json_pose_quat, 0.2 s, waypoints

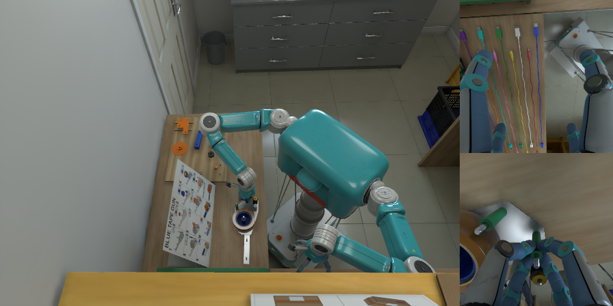R 327 -189 54, -1 -1 -100, -99 17 1, 7, tips 0 -11 123, 11 0 123, 0 10 122, -10 0 123. L 390 234 304, 0 0 -100, 0 -100 0, 126, tips 0 73 123, 73 0 123, 0 -73 123, -73 0 123. Camera 773 310 1476, -33 -44 -83, -75 66 -5
{"right": {"position": [0.327, -0.189, 0.054], "rotation": [0.005, 0.644, -0.765, 0.000], "gripper": 0.007, "thumb": [0.000, -0.011, 0.123], "index": [0.011, 0.000, 0.123], "middle": [0.000, 0.010, 0.122], "ring": [-0.010, 0.000, 0.123]}, "left": {"position": [0.390, 0.234, 0.304], "rotation": [0.002, 1.000, 0.000, 0.001], "gripper": 0.126, "thumb": [0.000, 0.073, 0.123], "index": [0.073, 0.000, 0.123], "middle": [0.000, -0.073, 0.123], "ring": [-0.073, 0.000, 0.123]}}

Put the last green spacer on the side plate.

{"right": {"position": [0.328, -0.189, 0.056], "rotation": [0.005, 0.648, -0.762, 0.000], "gripper": 0.000, "thumb": [0.000, -0.008, 0.121], "index": [0.006, 0.000, 0.120], "middle": [0.000, 0.005, 0.120], "ring": [-0.004, 0.000, 0.120]}, "left": {"position": [0.390, 0.234, 0.305], "rotation": [0.001, 1.000, 0.000, 0.001]}}
